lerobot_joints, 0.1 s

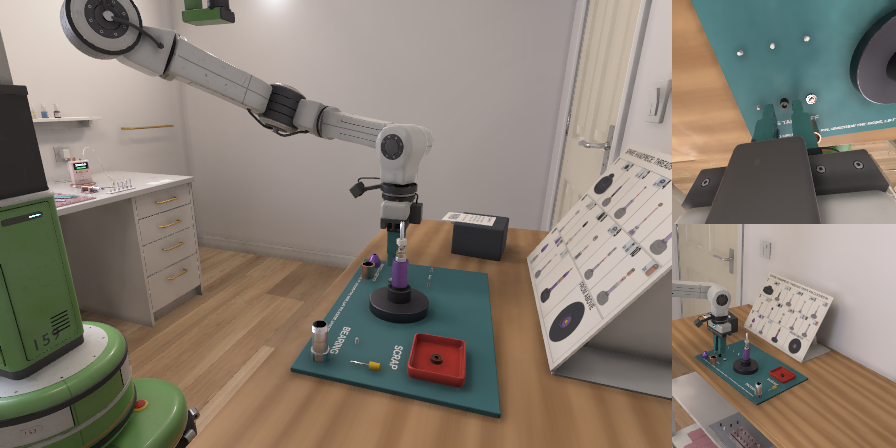R joints -57 67 92 72 -68 -81 -17, 845 141 45, 0 0 -100, 0 -100 0, 21. Torso joints 481. Base. Camera 965 -584 340, -31 90 -29, 95 32 0
{"j1.pos": -57.3, "j2.pos": 66.6, "j3.pos": 92.1, "j4.pos": 72.4, "j5.pos": -68.2, "j6.pos": -81.1, "j7.pos": -17.3, "grip.pos": 23, "t1.pos": 481.0, "forward.pos": 0.0, "left.pos": 0.0, "turn_left.pos": 0.0}

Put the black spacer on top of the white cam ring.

{"j1.pos": -57.3, "j2.pos": 66.4, "j3.pos": 92.2, "j4.pos": 72.3, "j5.pos": -68.0, "j6.pos": -80.9, "j7.pos": -17.3, "grip.pos": 23, "t1.pos": 481.1, "forward.pos": 0.0, "left.pos": 0.0, "turn_left.pos": 0.0}
